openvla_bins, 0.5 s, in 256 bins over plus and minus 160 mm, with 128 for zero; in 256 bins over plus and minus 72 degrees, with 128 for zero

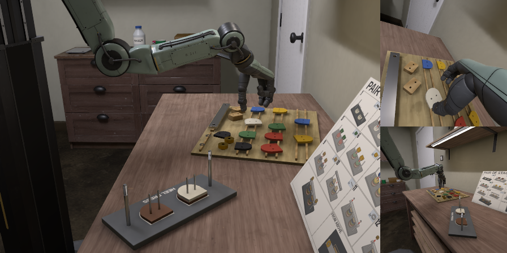R 213 -76 1236, 2 94 35, 83 -21 52, 69, tips 20 12 149, 31 100 150, 9 100 150, -13 49 79. Base. Camera 452, -2 -94 -35

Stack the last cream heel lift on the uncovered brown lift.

128 127 128 129 163 141 153 128 128 128 128 128 128 128 128 128 128 128 128 128 128 128
